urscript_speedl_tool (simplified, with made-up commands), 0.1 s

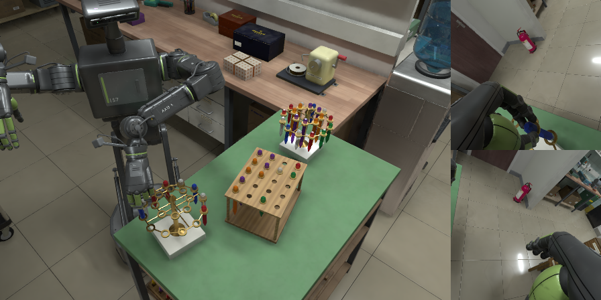R -595 653 776, 0 100 1, 25 1 -97, 96, tips 15 -12 123, 21 106 124, 4 106 125, -13 107 122, -28 104 102. L -258 830 665, 0 100 0, -14 0 99, 10, tips 16 -33 124, 24 -58 126, 7 -58 125, -10 -42 59, -21 -41 53. Base. Camera 1067, 0 68 73, 100 0 0

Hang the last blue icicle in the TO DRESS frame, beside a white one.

right: speedl(in_tool([0.000, 0.000, 0.000, 0.00, 0.00, 0.00]), a=5)
right: rq_move(0)
right: set_thumb([0.000, 0.000, 0.000])
right: set_index([0.000, 0.000, 0.000])
right: set_middle([0.000, 0.000, 0.000])
right: set_ring([0.000, 0.000, 0.000])
right: set_little([0.000, 0.000, 0.000])
left: speedl(in_tool([-0.001, 0.006, 0.131, 0.00, 0.00, 0.00]), a=5)
left: rq_move(255)
left: set_thumb([0.000, 0.000, 0.000])
left: set_index([0.000, 0.000, 0.000])
left: set_middle([0.000, 0.000, 0.000])
left: set_ring([0.000, 0.000, 0.000])
left: set_little([0.000, 0.000, 0.000])
set_base([0.000, 0.000, 0.00])
